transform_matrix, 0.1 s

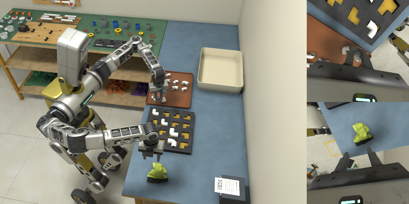R 533 -109 184, 0 0 -100, 97 26 0, 55. L 355 342 90, -1 0 -100, -79 -62 0, 21. Base. Camera 855 -704 1292, -31 61 -73, 90 44 -2
right matrix: -0.257 0.966 0.000 0.533 0.966 0.257 0.002 -0.109 0.002 0.000 -1.000 0.184; gripper: 0.055
left matrix: 0.615 -0.788 -0.007 0.355 -0.788 -0.615 0.004 0.342 -0.008 0.003 -1.000 0.090; gripper: 0.021
base: 0.000 0.000 0.000

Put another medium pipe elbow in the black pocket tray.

right matrix: -0.257 0.966 -0.001 0.533 0.966 0.257 0.003 -0.110 0.003 0.000 -1.000 0.184
left matrix: 0.552 -0.834 0.001 0.386 -0.834 -0.552 0.000 0.288 0.001 0.000 -1.000 0.090; gripper: 0.000
